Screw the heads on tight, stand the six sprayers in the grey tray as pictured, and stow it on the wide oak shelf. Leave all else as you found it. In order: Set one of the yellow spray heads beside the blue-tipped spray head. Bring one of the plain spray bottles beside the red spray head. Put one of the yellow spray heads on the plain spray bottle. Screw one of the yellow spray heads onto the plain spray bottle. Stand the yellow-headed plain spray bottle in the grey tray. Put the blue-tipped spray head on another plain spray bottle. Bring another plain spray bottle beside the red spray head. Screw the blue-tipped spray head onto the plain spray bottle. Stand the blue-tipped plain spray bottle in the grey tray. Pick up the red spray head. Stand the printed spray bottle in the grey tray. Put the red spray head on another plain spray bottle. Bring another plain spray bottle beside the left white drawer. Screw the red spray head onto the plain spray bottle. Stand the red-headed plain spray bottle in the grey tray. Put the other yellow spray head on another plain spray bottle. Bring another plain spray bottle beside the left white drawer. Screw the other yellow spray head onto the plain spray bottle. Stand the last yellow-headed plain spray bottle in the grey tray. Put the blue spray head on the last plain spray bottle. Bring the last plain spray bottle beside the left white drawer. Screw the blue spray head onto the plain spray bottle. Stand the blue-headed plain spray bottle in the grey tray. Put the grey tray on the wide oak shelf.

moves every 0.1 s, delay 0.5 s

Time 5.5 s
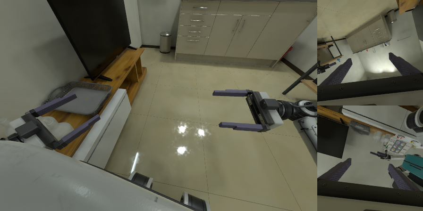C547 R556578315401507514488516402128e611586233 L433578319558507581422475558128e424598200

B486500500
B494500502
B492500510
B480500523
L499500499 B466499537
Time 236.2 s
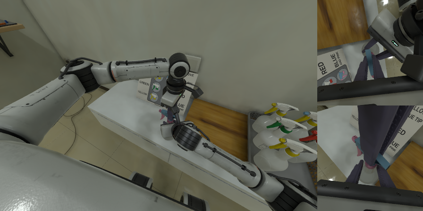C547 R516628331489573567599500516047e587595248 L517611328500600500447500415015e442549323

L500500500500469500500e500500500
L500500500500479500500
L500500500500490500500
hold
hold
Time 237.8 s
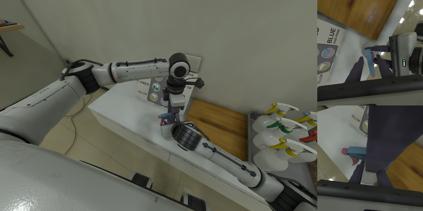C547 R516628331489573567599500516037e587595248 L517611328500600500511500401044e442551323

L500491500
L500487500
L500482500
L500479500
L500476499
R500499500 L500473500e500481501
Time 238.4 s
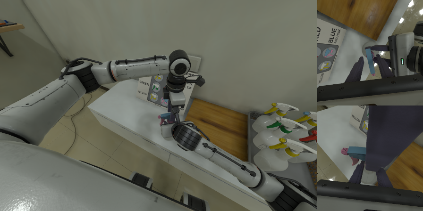C547 R516628331489573567599500516037e587595248 L517608328500600500511500401044e443549323

R500492500e501495505 L500471500e500473501
R500482500 L500472500e501470500
R504477499500501500500 L500473500e500472499
R510473498 L500472499e500475498
R523471495500502500500 L500476499e501481498
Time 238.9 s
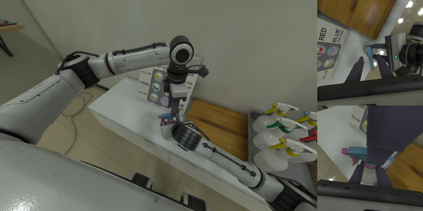C547 R516628331489573567599500516037e587595248 L517597328500600501511500401044e443542323

R536468491500504500500 L500478500e501479497
R544466489500505500500 L500480500e500481497
R548466488500506500500 L500483500501501500500e501489498
R550465488500506500500 L501489500503502499500e499494499
R550465487499506499500 L501496500505503498500e495496499
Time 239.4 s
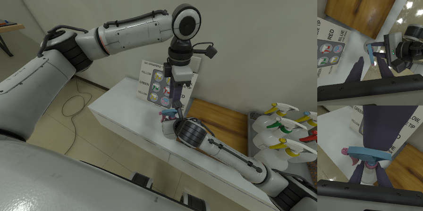C547 R520617330490573567599500514037e591591251 L517581328500600501511501401044e444528323

R551465487499506499500 L500504501507503498500
R551465488500506500500 L500512501508503497500
R551466487500506500500 L501519501508504497500
R551467487500506499500 L500523500508505498500
R552468486500506499500 L499526498508506498500
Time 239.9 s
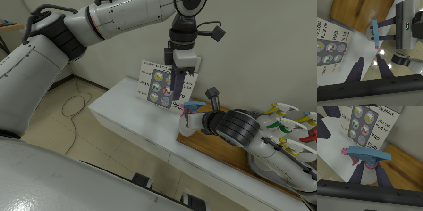C547 R545598323496573568600501505037e607582244 L517573328501600504509503400044e443522322

R552469485500506500500 L498527498507507499500
R553471484500506500500 L497527497506507500500
R554474483500506500500 L497527497505507501500
R554476481500506500500 L496527496504508502500
R554478479500506500500 L495527496504508502500
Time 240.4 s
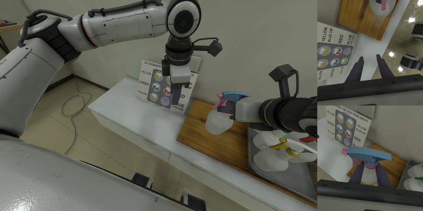C547 R572579316504573568600500494037e622570232 L517581328507598518501518402044e438526323

R552483478500506499500 L495526497504507502500
R550488478500506499500 L495525497504506502500
R546491480500505500500e499480458 L496523498503505501500
R539494481500504500500e496500474 L496522499503504500500
R537497481500505499500e494521490 L496522499503504501500
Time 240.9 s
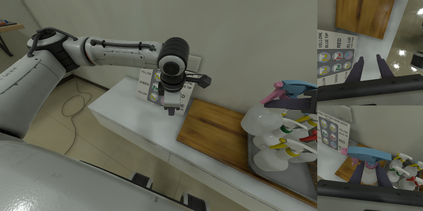C547 R602564305511573567599501484037e631558209 L515596326509596527487528405044e435533323

R543502477500506499500 L496523499503503501500
R551507471500507500500 L497522499503503500500
R553515469499509500500 L496522499502503500500
R551522469499511499500 L497519500502503499500
R545533472499514499500 L497517501503502499500
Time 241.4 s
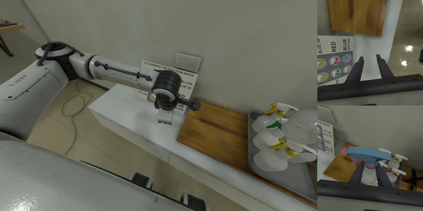C547 R626558294517573566597500475037e630556191 L513610325510594533477534409044e434539323

R537544477499516500500 L497515500
R524553484500517500500 L498513500501501500500
R512559490500518500500 L498510501501501500500
R505559494500517500500 L499507500501501500500
R503554496500514500500 L500504500
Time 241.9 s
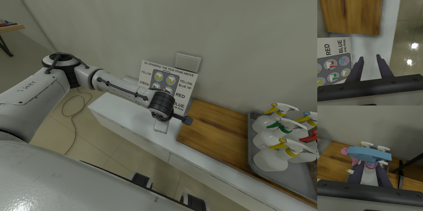C547 R653566278527573563592500461037e621576188 L511622324513592537472539412044e432546323

R501545498500509500500 L500503500501501499500
R500536500 L499503500
R499525500 L499504500
R499515500 L500503500
R499507500 L500502500
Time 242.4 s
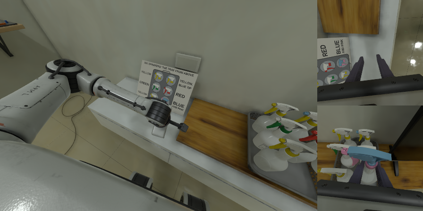C547 R663596271545573552576500435037e605594182 L510627324513591539470541414044e432549322

hold
hold
hold
R500505500e503506502
R501511501499500500500
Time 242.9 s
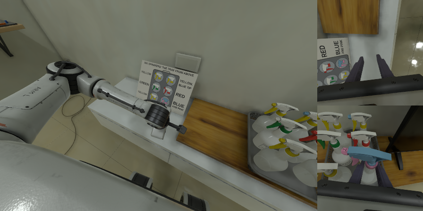C547 R663611271547573549572500431037e598598181 L510629325514591539470542414044e431550322

R501516501
R500517500
R500517500500500501500
R500514500
R500510500
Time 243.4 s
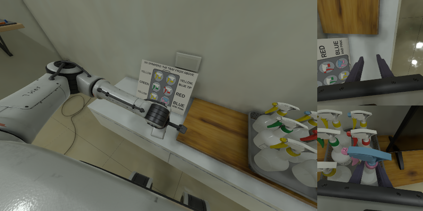C548 R663611271547574549572500431037e599598181 L510627324514591539470542414044e431549322

R500506500
R500503500
hold
hold
R500501500500500500511
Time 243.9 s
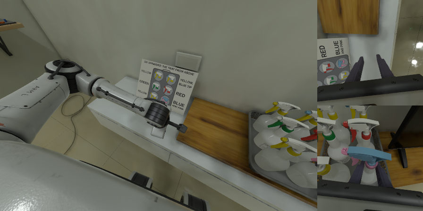C547 R663619271546574548572500431037e595600180 L510627325514591539470542414044e431549322

hold
R500501500
hold
hold
hold
R498496498
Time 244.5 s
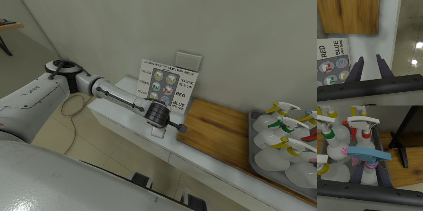C547 R663620271547574549572500431040e595600180 L510627325514591539470542414044e431549322

R493489493
R487480487
R482471481
R477469480499499501500
R474474484497498503500
R468489496493493506500
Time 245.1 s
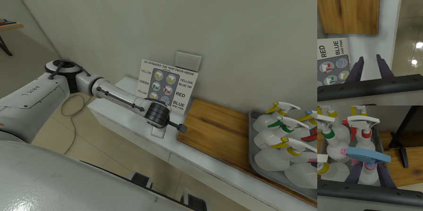C547 R662619270547574549572500431048e595600179 L510627325514591539470542414044e431549322

R458509512486485510500
R450521522483480510500
R447524525483477506500
R444523525485473502500
R443520524488471498500
